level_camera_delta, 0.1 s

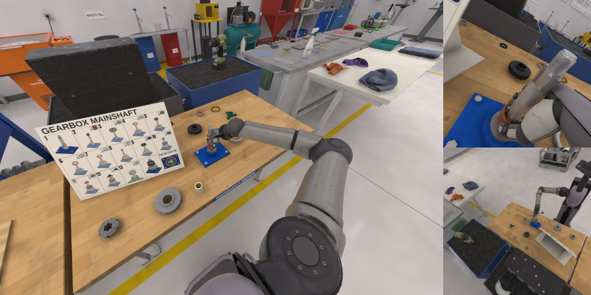R -51 513 483, -34 93 -12, -35 -1 94, 28, tips 13 18 104, 21 58 105, 5 60 105, -8 36 47. Base. Head -35 48. Camera 586, 0 74 67, 100 0 0

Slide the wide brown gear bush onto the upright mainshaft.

R500512500500500500485t502525492i498488497m500487496r500500500 B500500500 E501500
